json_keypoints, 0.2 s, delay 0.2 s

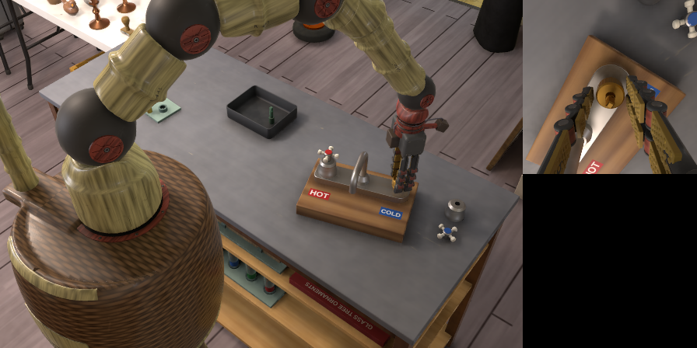R 615 -348 104, 1 0 -100, -72 -70 0, 43. Base. Camera -399 -636 1178, 57 40 -72, 54 -84 -4
{"arm": {"points": [614.3, -348.1, 224.3, 637.5, -326.1, 104.4, 592.5, -370.0, 104.2]}, "base": [0.0, 0.0, 0.000]}

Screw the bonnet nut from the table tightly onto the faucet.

{"arm": {"points": [614.9, -348.1, 224.0, 631.6, -329.4, 104.0, 598.5, -366.8, 104.0]}, "base": [-0.1, 0.0, 0.000]}
